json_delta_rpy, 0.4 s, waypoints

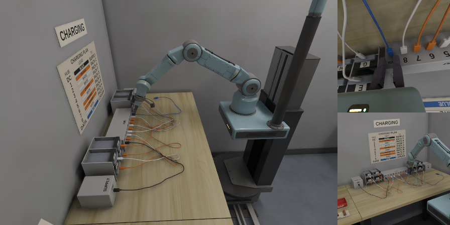R 751 3 79, 37 -1 -93, 0 100 -1, 17. Base. Camera 555 1024 707, -1 -84 -54, -100 3 -2

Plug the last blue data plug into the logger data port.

{"arm": {"position": {"x": -34.1, "y": -25.5, "z": 55.0}, "rotation": {"roll": 0.2, "pitch": 0.8, "yaw": -0.2}, "grip": 0.29}, "base": {"forward": 0.1, "left": 0.6, "turn_left": 0.0}}
